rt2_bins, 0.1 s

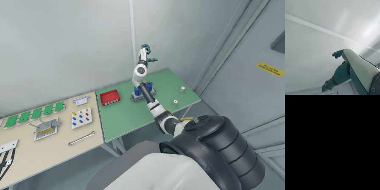R 561 -465 375, 15 -99 -7, 88 10 46, 96, tips 15 -12 123, 23 106 124, 6 106 125, -10 40 66, -21 39 60. Base. Head -34 50. Camera 55 -47 701, 53 -36 -77, -56 -83 0

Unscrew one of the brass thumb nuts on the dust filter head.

0 125 122 115 156 116 116 0 128 128 128 128 128 128 128 128 128 128 128 128 128 128 128 128 128 128 128 128
